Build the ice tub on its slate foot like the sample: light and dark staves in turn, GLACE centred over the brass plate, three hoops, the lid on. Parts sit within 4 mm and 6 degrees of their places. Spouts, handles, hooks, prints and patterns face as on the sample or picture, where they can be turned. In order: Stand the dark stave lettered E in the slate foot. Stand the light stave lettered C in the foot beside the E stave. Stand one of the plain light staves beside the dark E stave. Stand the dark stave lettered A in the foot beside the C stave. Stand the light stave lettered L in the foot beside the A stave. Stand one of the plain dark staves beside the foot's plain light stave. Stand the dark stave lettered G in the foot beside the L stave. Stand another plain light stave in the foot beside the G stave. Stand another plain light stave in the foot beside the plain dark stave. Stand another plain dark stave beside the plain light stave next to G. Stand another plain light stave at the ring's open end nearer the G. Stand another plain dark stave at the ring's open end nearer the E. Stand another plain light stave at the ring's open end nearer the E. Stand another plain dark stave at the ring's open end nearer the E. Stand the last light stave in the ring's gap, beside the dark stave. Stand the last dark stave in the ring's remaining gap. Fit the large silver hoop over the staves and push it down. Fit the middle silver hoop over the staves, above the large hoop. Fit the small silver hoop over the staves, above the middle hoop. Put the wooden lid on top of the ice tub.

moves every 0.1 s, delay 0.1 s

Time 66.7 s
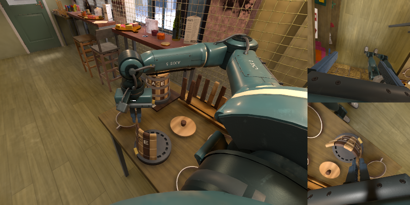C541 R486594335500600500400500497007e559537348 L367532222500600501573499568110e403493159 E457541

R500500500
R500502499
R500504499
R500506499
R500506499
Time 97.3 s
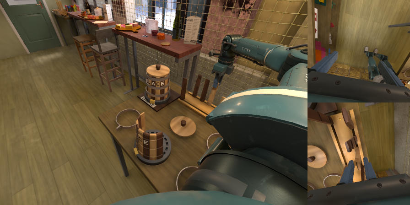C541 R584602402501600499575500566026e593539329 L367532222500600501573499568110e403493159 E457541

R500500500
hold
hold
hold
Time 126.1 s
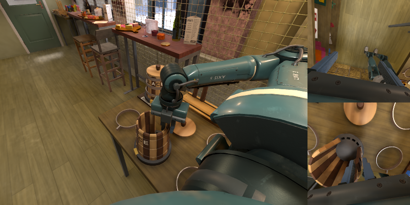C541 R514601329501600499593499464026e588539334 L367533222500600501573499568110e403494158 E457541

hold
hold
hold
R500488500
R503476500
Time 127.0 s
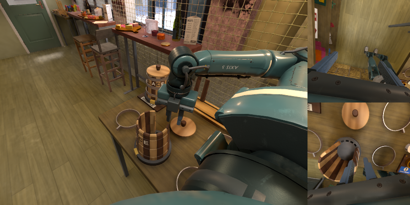C541 R521589331501600499590499457026e595538327 L367533222500600501573499568110e403494158 E457541

R560497511500529500500
R560500511500532499500
R560501511500534499500
R561502511500536499500e515497448
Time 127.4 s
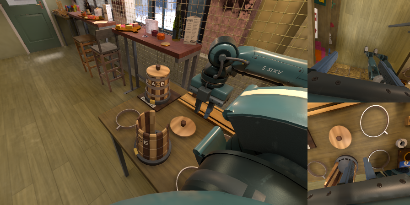C541 R545586335500600499565499424026e611543301 L367533222500600501573499568110e403494159 E457541

R561501512500537499500e510495455
R561501512500537499500e506497463
R560501512500537500500e503500471
R560501511500537500500e501501478
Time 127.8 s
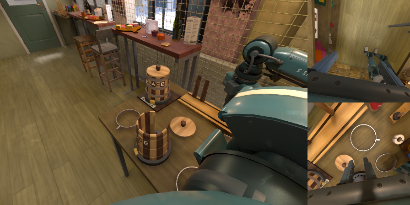C541 R572586340500600499515499401026e616542282 L367533222500600501573499568110e403494159 E457541

R560501511500536499500e501500483
R560502511500534499500e500499491
R560502512500532499500e500499497
R559503512500530499500e500498502
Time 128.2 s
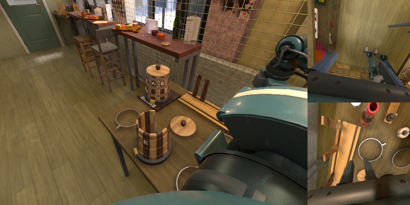C541 R598586345500600499462499407026e616542274 L367532222500600501573499568110e403494159 E457541

R559509512501527499500e500500506
R554515512501522499500e500501510
R540523509500513500500e499506508
R524528506
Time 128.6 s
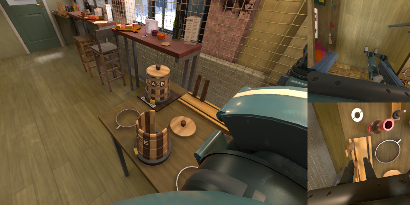C541 R622590349500600499429499429026e616542276 L367532222500600501573499568110e403494159 E457541

R510527504
R503522502
R500512501501500499500
hold
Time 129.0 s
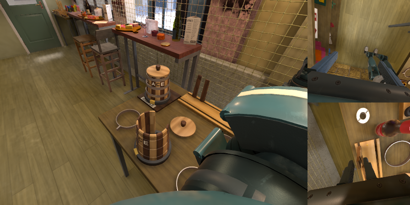C541 R629601351499600499426499432026e616545278 L367533222500600501573499568110e403494158 E457541

hold
R499500500
R499500500500500500474
hold
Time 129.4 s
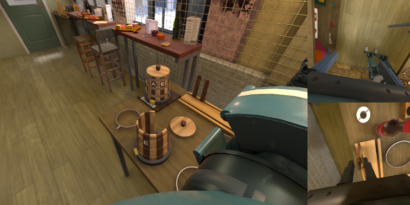C541 R629602351500600499426500433026e616545278 L367533222500600501573499568110e403494158 E457541

R500500500
hold
hold
hold
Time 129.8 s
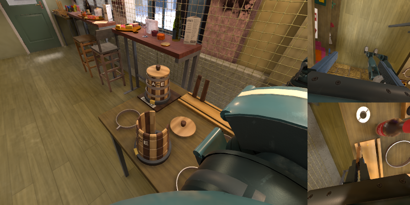C541 R629602351500600499426499433007e616545278 L367533222500600501573499568110e403494159 E457541

R500498500
R500490500
R498479500500499500500
R486469499500496500500e501492499
R472466498500490500500e501493498
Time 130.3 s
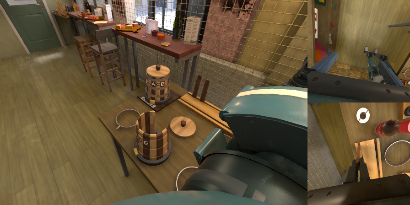C541 R629598351500600499426500432007e616544277 L367533222500600501573499568110e403494158 E457541

R455477497500479500500e500497496 Le501498500
R443491496500468500500e500500496
R439499496500463500500e500500500
R441502496500461501500e500501505
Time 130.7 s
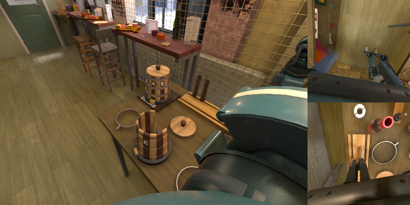C541 R611588350501600500449500414007e616542276 L367533222500600501573499568110e403493159 E457541

R443502496499459501500e499503512
R446502496499459500500e499503515
R448502496500460500500e498499519
R450502496500461501500e498499520
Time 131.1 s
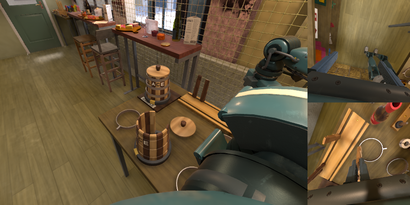C541 R587589348501600499506499400007e616543280 L367533222500600501573499568110e403494159 E457541

R449500495500460501500e496500525
R449500495500460500500e494499530
R449501495500460500500e491498535
R448501495500460500500e489497538
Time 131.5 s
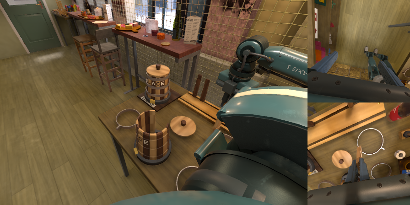C541 R565588346501600499561499421007e614541291 L367532222500600501573499568110e403493159 E457541

R445502494500461501500e486497541
R442502492499461501500
R440504490499462500500
R440507488500467500500
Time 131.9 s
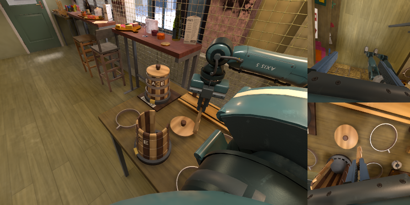C541 R542589343500600499595499469007e608540309 L367532222500600501573499568110e403493159 E457541

R447509486500478501500
R459510486500490501500
R471509489
R480507492
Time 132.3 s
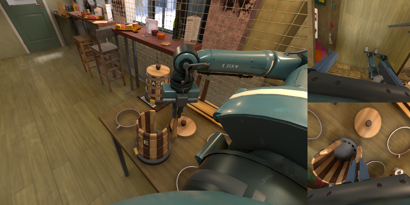C541 R520593337501600499600499503007e594538328 L367532222500600501573499568110e403493159 E457541

R490504495
R497501498
hold
hold
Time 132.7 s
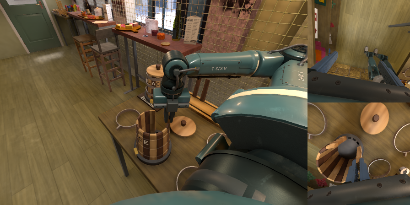C541 R514595335500600499600500503007e589538333 L367532222500600501573499568110e403493159 E457541

R501502500
R501504500
R501505500
R500506500
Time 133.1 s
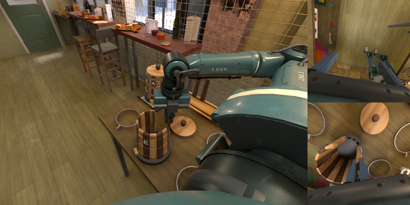C541 R515596335500600499600500503007e589538333 L367532222500600501573499568110e403493159 E457541

R500507500
R500507500
hold
hold
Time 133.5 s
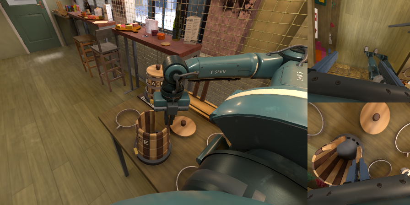C541 R515598335501600499600499503007e589539333 L367532222500600501573499568110e403493159 E457541

R500502501
hold
R500503500
R500506500
R500510501
R500509501
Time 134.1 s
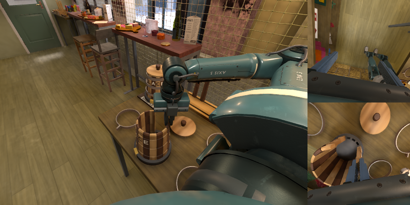C541 R515599335501600499600499503007e589539333 L367532222500600501573499568110e403493159 E457541

R500505501500500500519
R500502501
R500499501
hold
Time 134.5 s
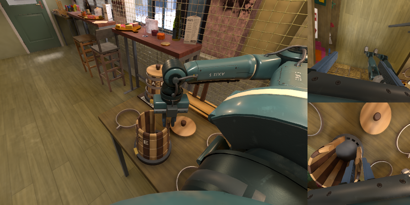C541 R515601335501600499600499503025e589539333 L367532222500600501573499568110e403493159 E457541

R500498499
hold
hold
R500491500
R500480500
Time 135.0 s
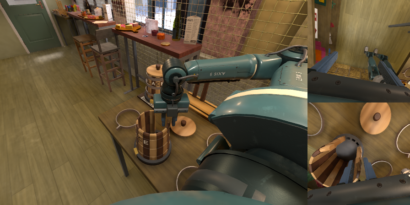C541 R515600335501600499600499503026e589539333 L367532222500600501573499568110e403493159 E457541

R500470500
R500465500
R500469500
R500479500
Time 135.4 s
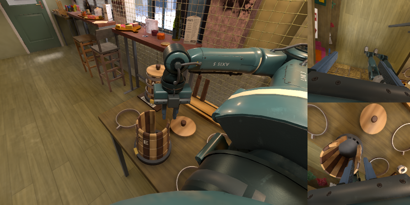C541 R515588335500600499600500503026e589538333 L367532222500600501573499568110e403493159 E457541

R500489500
hold
R500500500
hold
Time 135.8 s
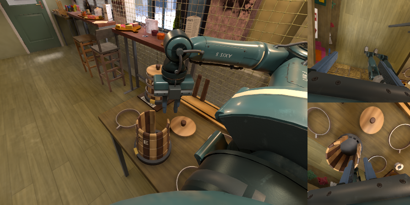C541 R515582335501600499600499503026e588537333 L367532222500600501573499568110e403493159 E457541

B501500500
B509500500
B520500500
B527500500
B522500500
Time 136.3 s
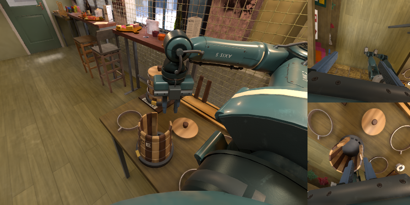C541 R514582335500600499600500503026e589537332 L367532222500600501573499568110e404493158 E457541

hold
hold
hold
hold
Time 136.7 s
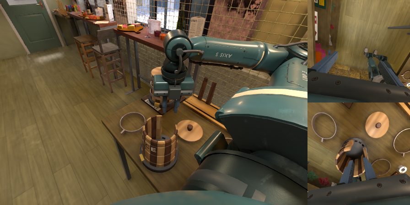C541 R515582335501600499600500503026e588537334 L367532222500600501573499568110e403493159 E457541

hold
hold
hold
hold
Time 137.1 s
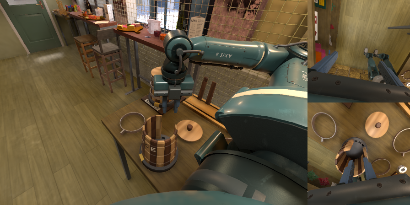C541 R515582335501600499600499503026e589537333 L367532222500600501573499568110e403493159 E457541

R500500500
hold
R503500504500502500500
R509501513500508500500
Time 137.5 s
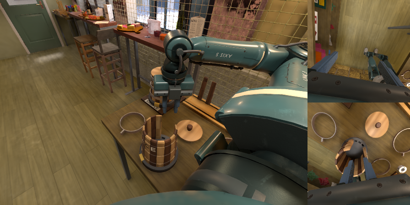C541 R515582335501600499600499502026e589537333 L367532222500600501573499568110e403493159 E457541

R518501524500516500500
R527502536500526500500
R532502544500535500500
R532502544500538500500
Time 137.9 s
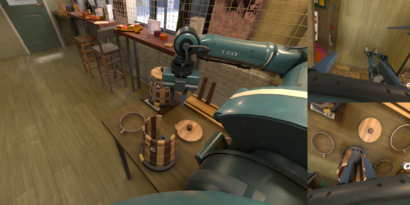C541 R524583347500600499596499473026e594537328 L367532222500600501573499568110e403493159 E457541

R530502541500539499500
R529502539501539499500
R528502538501539499500
R527502536501539500500
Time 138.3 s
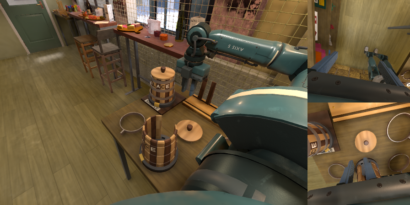C541 R537584365501600499565499424026e598537324 L367532222500600501573499568110e403493159 E457541

R526502536501539500500
R526502537500539500500
R526502537500539500500
R527502538501540499500
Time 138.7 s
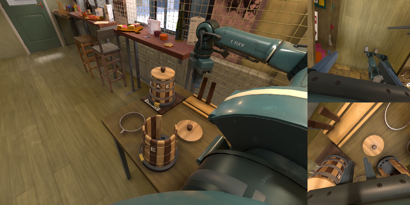C541 R548585381500600499512499401026e597537325 L367532222500600501573499568110e403493159 E457541

R528502538501539499500
R529503540500538500500
R531505543501537500500
R532510544501535500500
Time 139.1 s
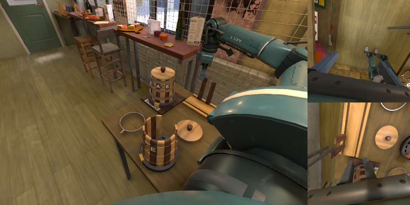C541 R561586398500600499456499410026e592538330 L367532222500600501573499568110e403493159 E457541

R530516542501531500500e471501523 Le500500500
R522525532500519499500e473501520
R513528521501507499500
R506528510
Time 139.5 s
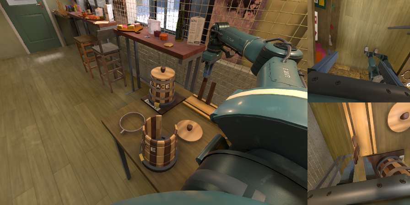C541 R572594413501600498426499433026e581539338 L367532222500600501573499568110e403493159 E457541

R502523504
R500512501
R499504500
hold
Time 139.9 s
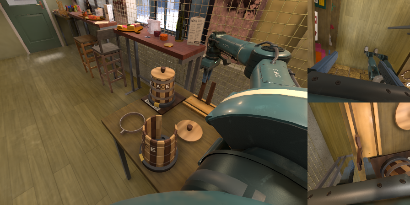C541 R573602415501600499426500433026e578541341 L367532222500600501573499568110e403493159 E457541

hold
R500500500500500500474
hold
hold
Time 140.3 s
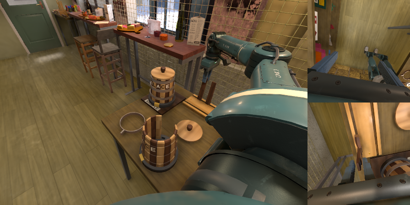C541 R573602415501600499426500433017e578541340 L367532222500600501573499568110e403493159 E457541

hold
hold
hold
R500497500
R500488501
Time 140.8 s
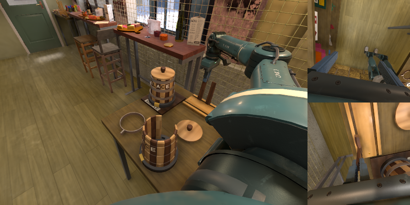C541 R573602415501600499426500433007e578541340 L367532222500600501573499568110e403493159 E457541

R498478498500499500500
R491469489500494500500
R484466479500486500500
R478477470501474500500
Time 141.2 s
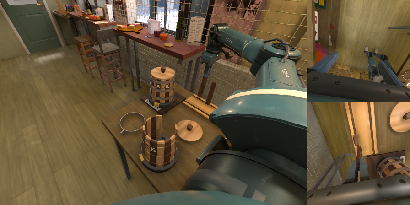C541 R570592412501600500430501428007e581539339 L367532222500600501573499568110e403493159 E457541

R474492466500465500500
R473500466499461500500
R474502468499460501500
R476502469500460501500
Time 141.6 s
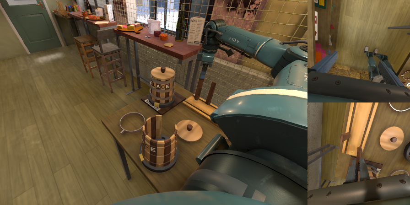C541 R559588398501600500474501403007e591538331 L367532222500600501573499568110e403493159 E457541

R477501471500460500500
R478501472499460500500
R478502472499460500500
R478501472500461500500
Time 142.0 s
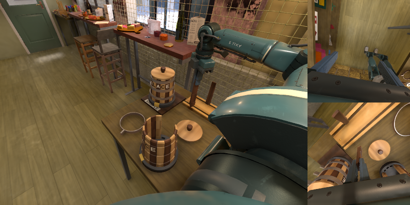C541 R550588385500600500533500406007e595538327 L367532222500600501573499568110e403493159 E457541

R479501471500460500500
R479501470500460500500
R479501470500460500500
R479501470500460500500e501502500
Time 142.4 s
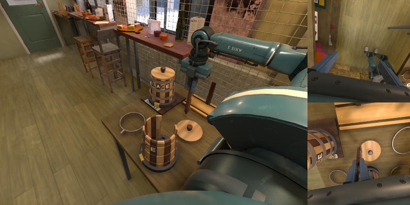C541 R540589373500600500580500440007e597537324 L367532222500600501573499568110e403493159 E457541

R479501469499461500500e500503501
R478501467499461500500e499502502
R478503464500460500500e498500503
R477505460500460500500e497500505
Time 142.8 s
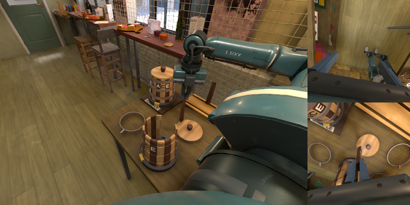C541 R531589359500600500600500496007e598537324 L367532222500600501573499568110e403493159 E457541

R477506458500464500500e495500506
R480509459499476500500e494501507
R484511463499488500500
R488510471
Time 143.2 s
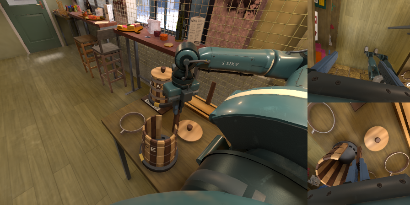C541 R522592341500600499592500539007e596538326 L367532222500600501573499568110e403493159 E457541

R492507480
R497504491
R499501497
hold
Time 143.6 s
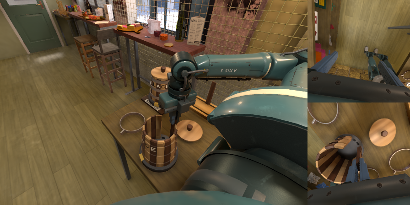C541 R519595334500600499591500541007e594538328 L367532222500600501573499568110e403493159 E457541

hold
R500502501
R500504500
R501505500
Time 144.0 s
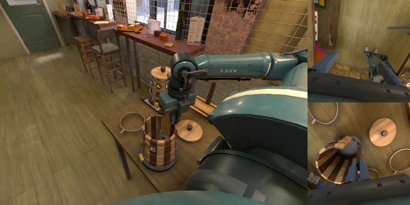C541 R519595334500600499591500541007e594538328 L367532222500600501573499568110e403493159 E457541

R500505500
R500506500
R500507500
R500505500
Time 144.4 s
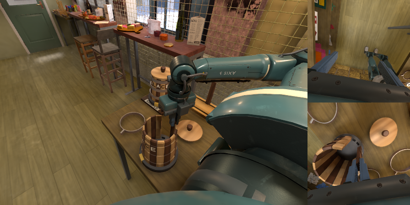C541 R519598334500600499591500541007e594538328 L367532222500600501573499568110e403493159 E457541

hold
hold
R500507501
R500511501
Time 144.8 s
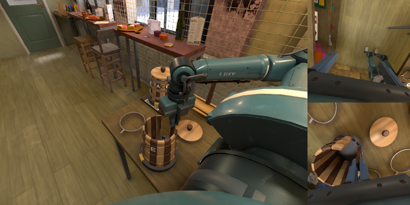C541 R519598334500600499591500541007e594538328 L367532222500600501573499568110e403493159 E457541

R500509500
R500505500500500500519
R500502501
R500500501500500500500
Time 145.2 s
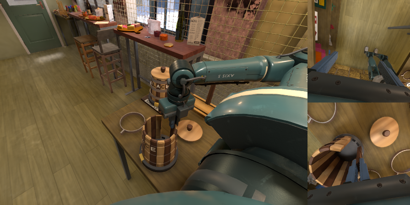C541 R520601334501600499591500541011e594538329 L367532222500600501573499568110e403493159 E457541

hold
hold
hold
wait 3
R500487500
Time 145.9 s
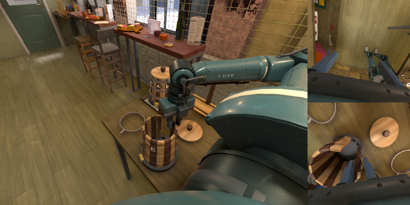C541 R519600334501600499591500541026e593538328 L367532222500600501573499568110e403493159 E457541

R504474501
R521468506500498500500
R539470511500496500500e530498466
R553479516500495500500e535502454
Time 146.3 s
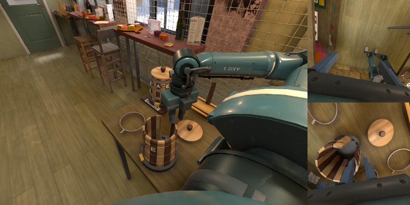C541 R523591335500600499591500542026e597537325 L367532222500600501573499568110e404493159 E457541

R560490518500494500500e532504448
R563498519500492499500e526503448
R563500519500491499500e519501454
R564501520500491499500e514502459
